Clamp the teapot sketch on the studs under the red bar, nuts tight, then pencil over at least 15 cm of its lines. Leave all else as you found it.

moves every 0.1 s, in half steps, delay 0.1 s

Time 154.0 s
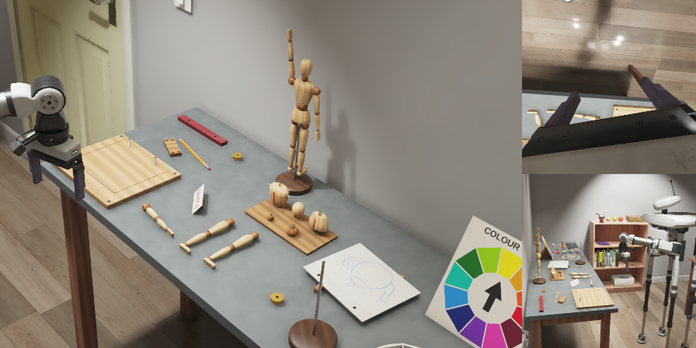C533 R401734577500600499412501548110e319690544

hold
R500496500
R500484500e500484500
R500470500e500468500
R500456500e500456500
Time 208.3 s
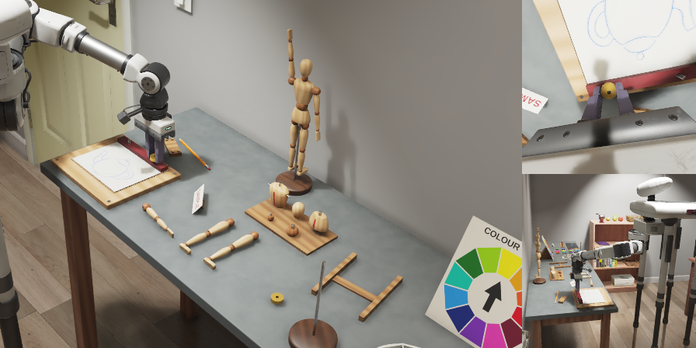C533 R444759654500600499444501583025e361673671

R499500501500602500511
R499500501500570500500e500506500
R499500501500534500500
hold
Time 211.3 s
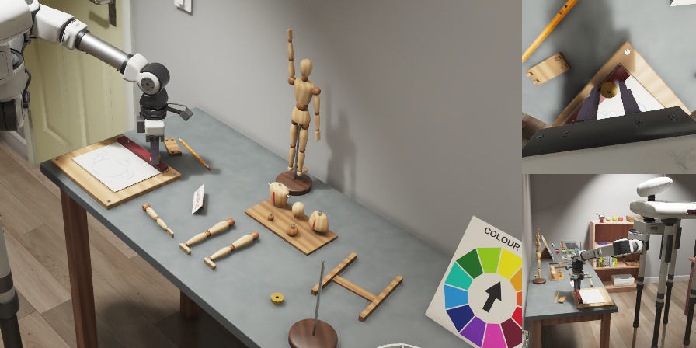C533 R444759654499600500534500406036e362669671

R500500500500390500500
R500500500500390500500
R500500500500392500500
R500500500501392499500
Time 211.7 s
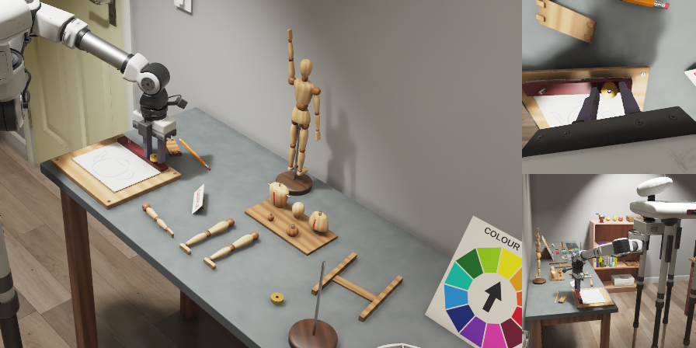C533 R444759654499600500591500458036e363668671

R500500500501392499500
R500500500501392499500
R500500500500390500500
R500500500500398500464
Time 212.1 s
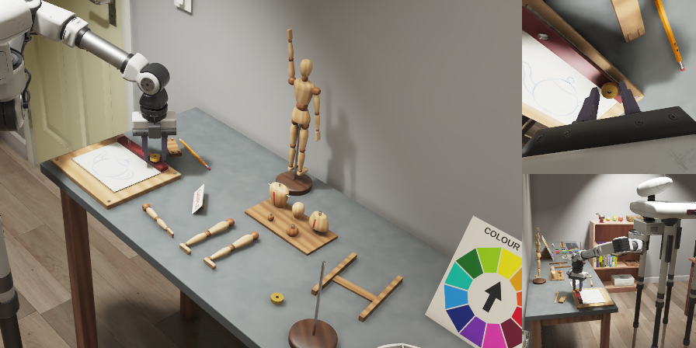C533 R444759654500600500594500534036e363667670

R500500500500430500500
R500500500500466500500
hold
hold
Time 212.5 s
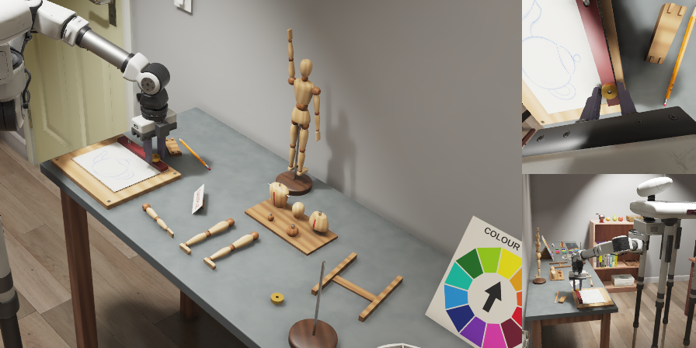C533 R444759654499600500571501570025e364666670

hold
R500500500500500500500
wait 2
R499500499500544500500e496510501
R499500499500588500500
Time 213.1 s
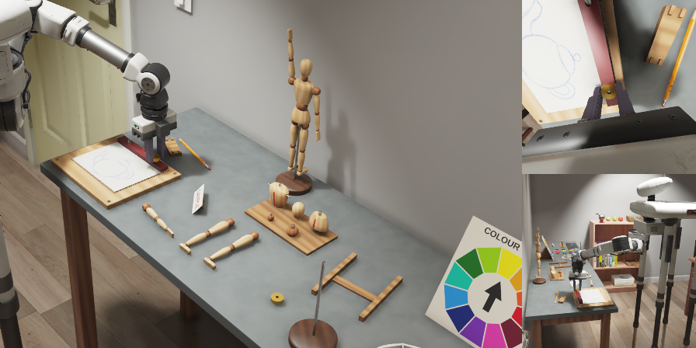C533 R444759654500600500578501562025e363667670

R499500499499608501500
R499500499499608501500
R499500499499608501500
R499500499499608501500
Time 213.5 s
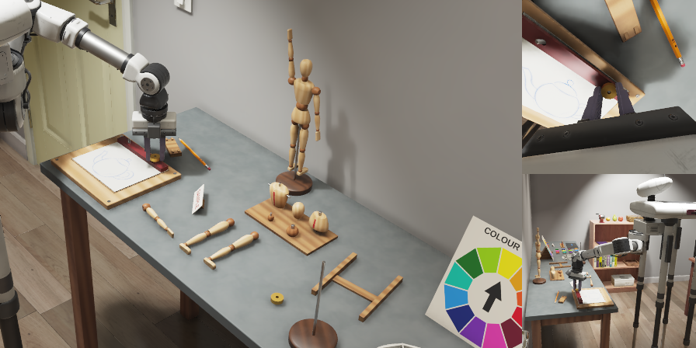C533 R445759654500600500598500480025e362668671

R499500499500608503500
R499500499500610503500
R499500499500610503500
R497500500500608503500e501510501
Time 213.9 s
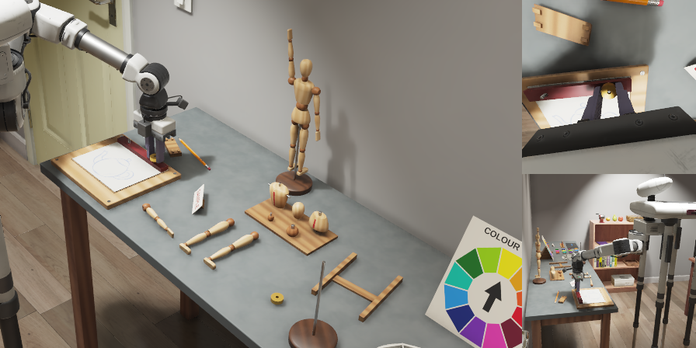C533 R445759654501600500563499422025e362669671

R497500500500608503500
R497500500501608504500
R497500500501608504500
R497500500501608504500
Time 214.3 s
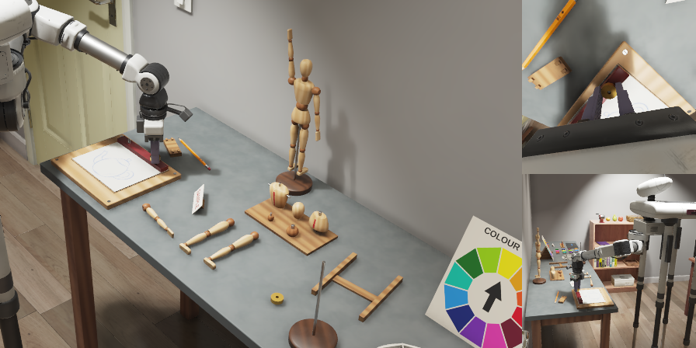C533 R445759654501600499490499400025e361671671

R497500500503610503500
R497500500503610503500
R497500500503608503500e501506501
R497500500503608503500
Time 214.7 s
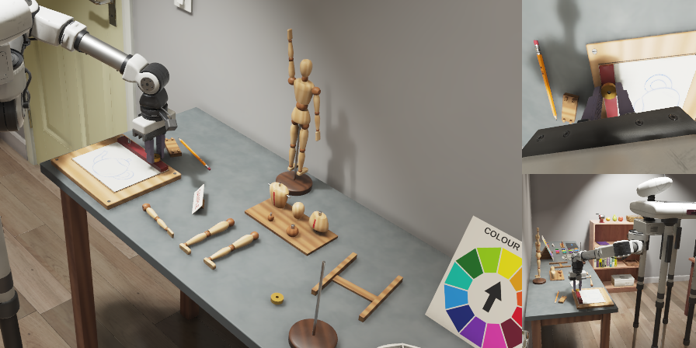C533 R445759654501600499417500444025e361672671

R499500501503608503500
R499500501503608503500
R499500501501608501500
R499500501501610501500
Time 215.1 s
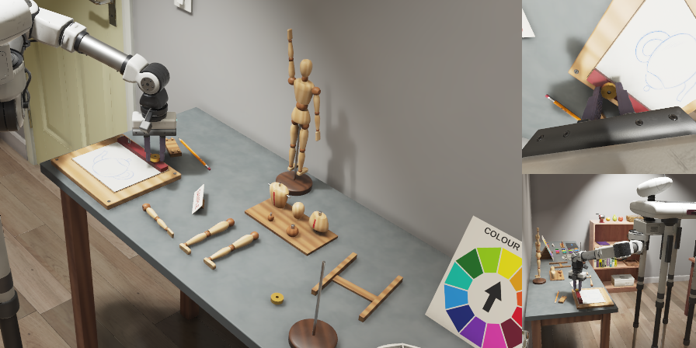C533 R445759654500600498400500509025e361673671

R499500501501610501500
R499500501503608500500
R499500501503608500500
R499500501503608500500e500504500
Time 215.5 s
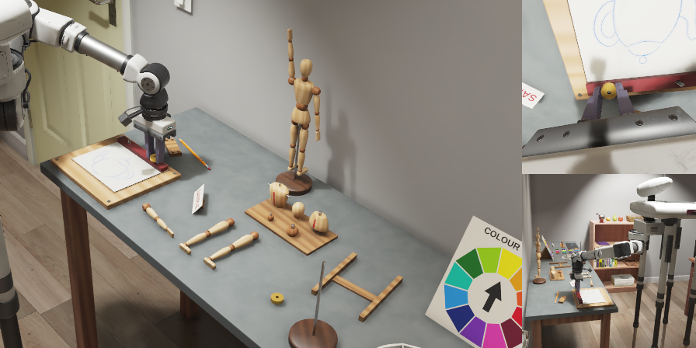C533 R444759654500600499444501583025e361673671

R500500500503608500500
R500500500501602501511
R500500500503570500500
R500500500501534499500
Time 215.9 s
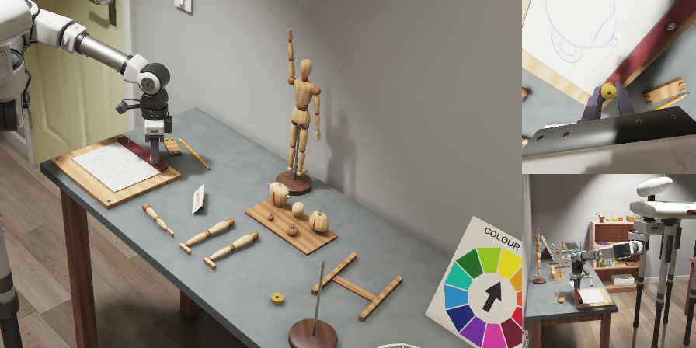C533 R444759654500600499498501600032e361673671

hold
hold
R500500500501500501500
hold
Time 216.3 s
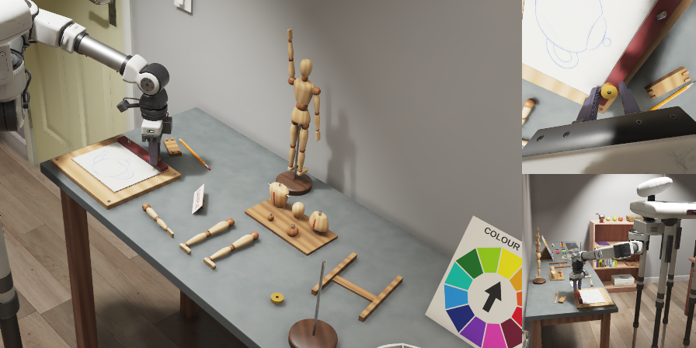C533 R444759654500600500503500600036e361673671

hold
hold
R500500500500456500500
R500500500500412500500
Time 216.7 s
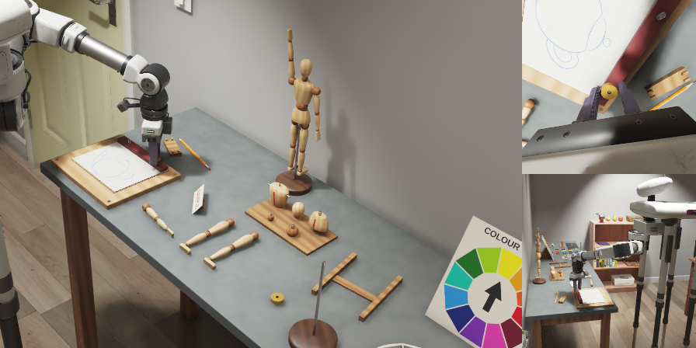C533 R444759654499600500492500600036e361673671

R500500500500392500500
R500500500501390499500
R500500500501390499500
R500500500500390497500
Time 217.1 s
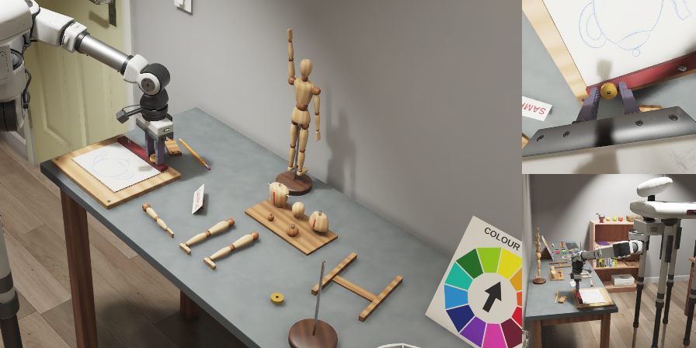C533 R444759654499600500424499565036e362672671

R500500500499390499500
R500500500500390500500
R500500500500390500500e503502500
R500500500501390499500
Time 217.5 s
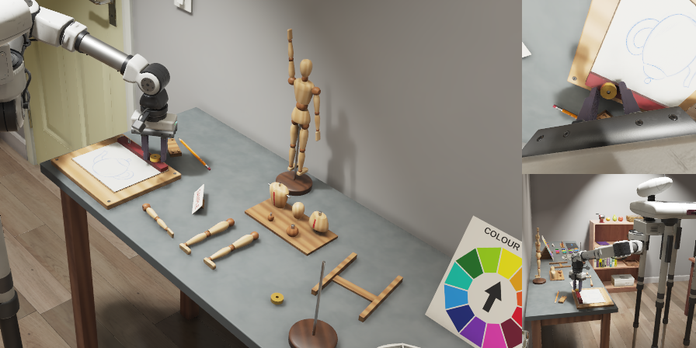C533 R444759654499600500400499491036e362672671

R500500500501390499500
R500500500500390500500
R500500500500390500500
R500500500501392499500
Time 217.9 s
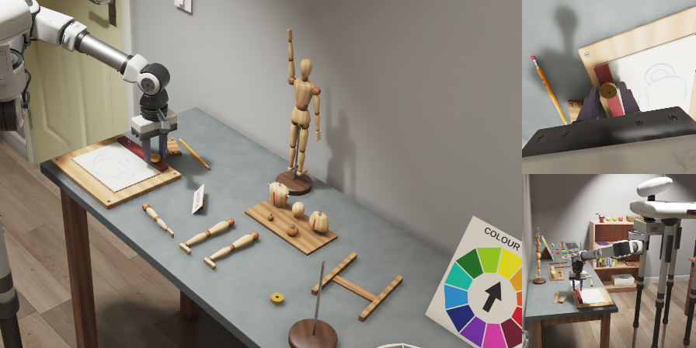C533 R444759654499600499436499423036e362671671

R500500500501392499500
R500498500501390499500
R500498500500390500500
R500500500500390500500
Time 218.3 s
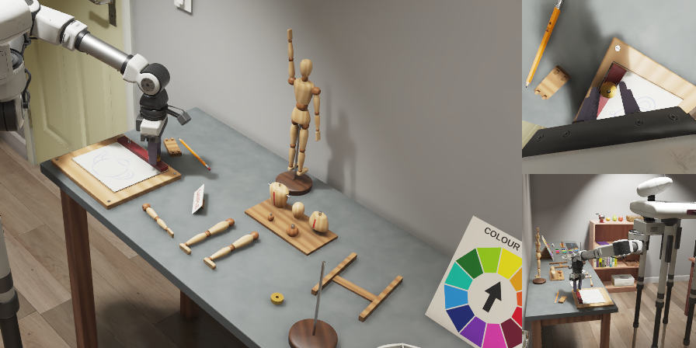C533 R444759654499600500510500400036e362670671

R501500501501390499500
R500500500501390499500
R500500500501390499500
R500500500501390499500
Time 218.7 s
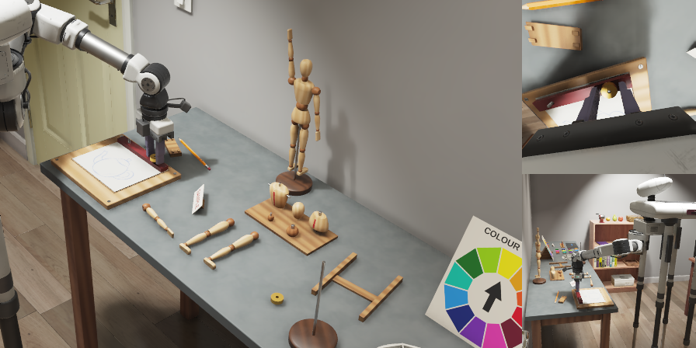C533 R444759654499600500578500437036e363669671

R500500500500390500500
R500500500500390500500
R499500501501390499500
R500500500501390499500
